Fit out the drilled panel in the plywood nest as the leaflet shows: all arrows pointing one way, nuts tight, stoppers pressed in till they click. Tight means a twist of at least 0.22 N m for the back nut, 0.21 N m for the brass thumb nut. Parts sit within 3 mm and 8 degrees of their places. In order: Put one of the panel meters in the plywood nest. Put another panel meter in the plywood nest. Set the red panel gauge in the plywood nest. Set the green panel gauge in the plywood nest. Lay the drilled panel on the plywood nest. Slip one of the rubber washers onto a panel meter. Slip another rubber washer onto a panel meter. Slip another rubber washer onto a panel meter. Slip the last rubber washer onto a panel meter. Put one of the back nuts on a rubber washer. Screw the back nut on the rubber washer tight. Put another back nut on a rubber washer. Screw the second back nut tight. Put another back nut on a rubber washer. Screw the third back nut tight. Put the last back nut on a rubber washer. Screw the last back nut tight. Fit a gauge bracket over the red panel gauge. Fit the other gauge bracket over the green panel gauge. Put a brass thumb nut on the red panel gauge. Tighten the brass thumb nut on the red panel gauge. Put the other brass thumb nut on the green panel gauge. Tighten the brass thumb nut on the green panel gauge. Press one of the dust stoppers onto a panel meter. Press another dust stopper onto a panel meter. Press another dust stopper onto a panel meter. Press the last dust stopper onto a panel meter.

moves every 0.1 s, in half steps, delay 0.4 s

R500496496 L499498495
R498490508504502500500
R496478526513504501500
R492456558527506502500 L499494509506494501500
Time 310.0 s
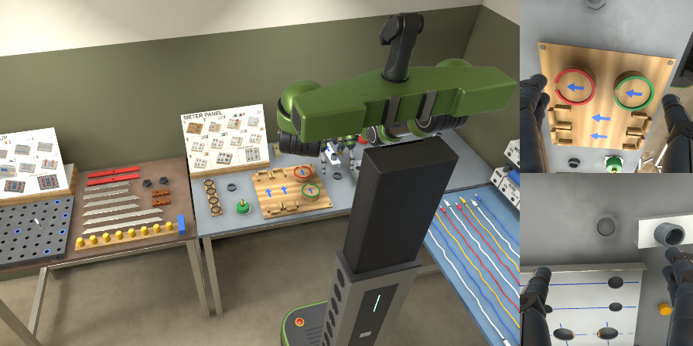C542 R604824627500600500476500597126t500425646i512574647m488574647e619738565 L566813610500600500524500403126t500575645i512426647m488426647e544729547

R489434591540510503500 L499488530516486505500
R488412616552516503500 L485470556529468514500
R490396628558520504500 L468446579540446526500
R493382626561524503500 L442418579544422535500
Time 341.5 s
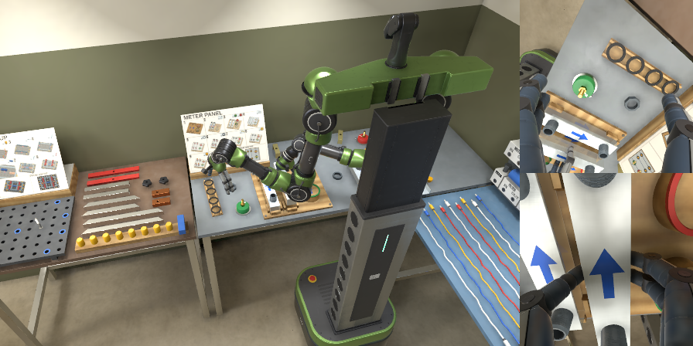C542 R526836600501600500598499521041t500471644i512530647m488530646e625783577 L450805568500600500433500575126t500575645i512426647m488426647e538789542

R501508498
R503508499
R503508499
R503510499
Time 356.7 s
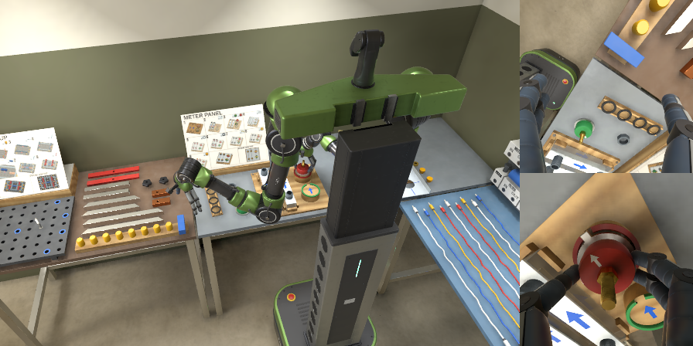C542 R550835623499600500595501468053t500465645i512535646m488535646e618788548 L418805540500600500434500575126t500575645i512426647m488426647e505789513

R503498499
hold
hold
R501498498
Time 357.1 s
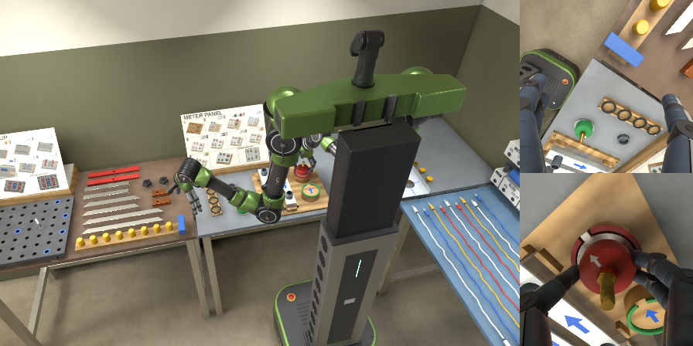C542 R550836623499600500595500468053t500464645i512534646m488535646e618788548 L418805540500600500434500575126t500575645i512426647m488426647e505788513

hold
hold
Rt500521495i500483496m500482496
Rt500506499i500495499m500494499
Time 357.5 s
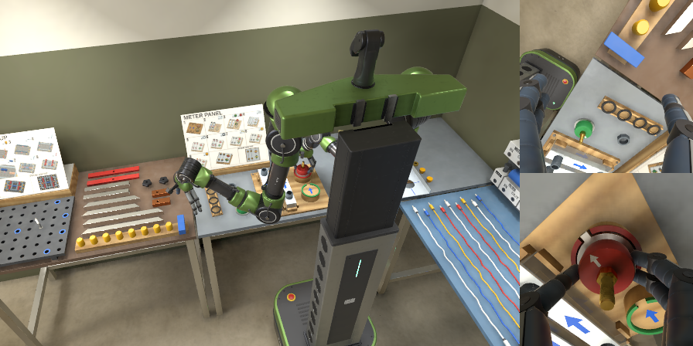C542 R550836623500600500595500468053t500464645i512534646m488534646e618788548 L418805540500600500434501575126t500575645i512426647m488426647e505789513

Rt500499500i500501500m500501500
Rt500498500i500502500m500502500
Rt500497500i500503500m500503500
Rt500496500i500504500m500504500
Rt500492500i500508500m500508500
Rt500494500m500506500
Ri500504500
hold
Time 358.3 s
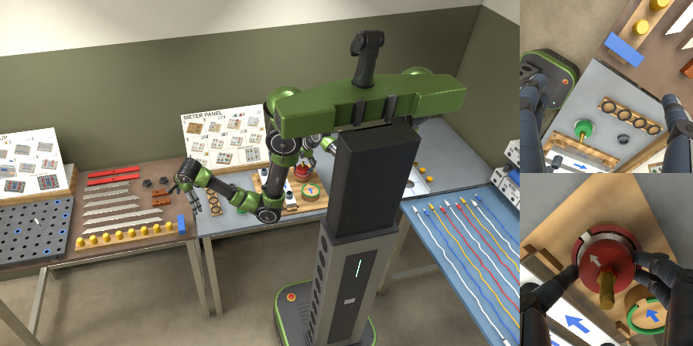C542 R550836623499600500595500468060t500461645i512537646m488538646e618788548 L418805540500600500434500575126t500575645i512426647m488426647e505789513

R503498499t500500501m500501501
R503488499
R503472499
R503446499
R497428494
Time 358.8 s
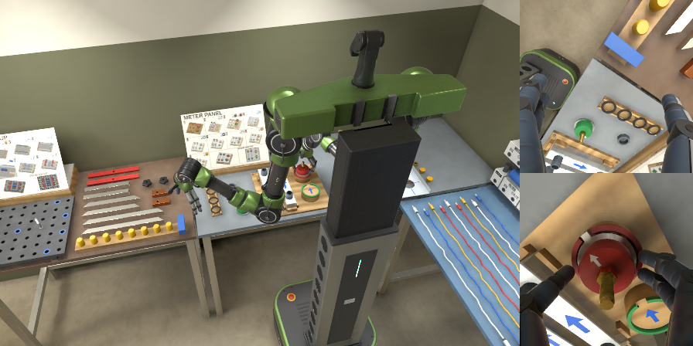C542 R550836623499600500595501468072t500454645i512544646m488544646e618788548 L418805540500600500434500575126t500575645i512426647m488426647e505789513

R472420477500496500500
R441428454501490498500
R408450432501484498500
R386474417500482500500
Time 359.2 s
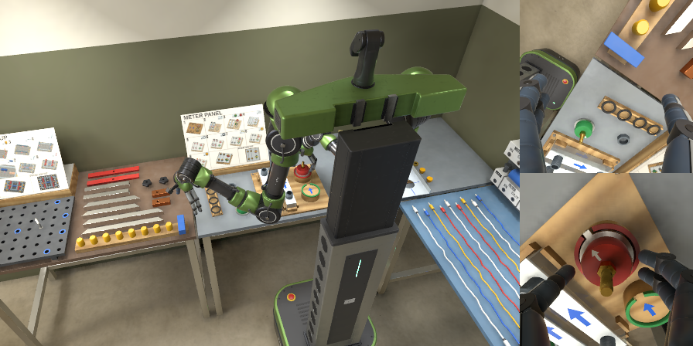C542 R550831623499600500595501468073t500454646i512544646m488545647e617788548 L418805540500600500434500575126t500575645i512426647m488426647e505789513

R374490407500480500500
R370498405499478502500
R368498404500478500500
R369498403499478502500
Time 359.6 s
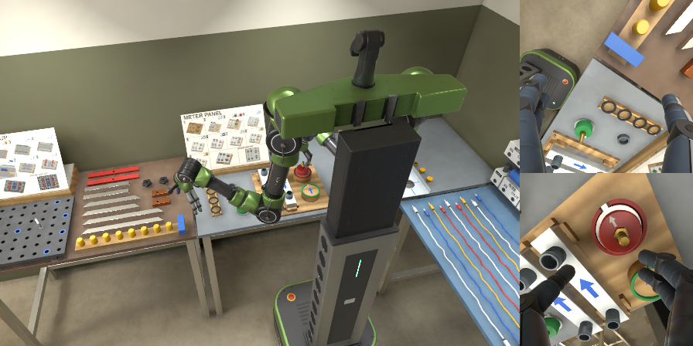C542 R540821616500600500596500473073t500454646i512544646m488545647e614788550 L418805540500600500434500575126t500575645i512426647m488426647e505789513

R369498403499478502500
R367498403499478502500
R368498404499478502500
R367498403499478502500
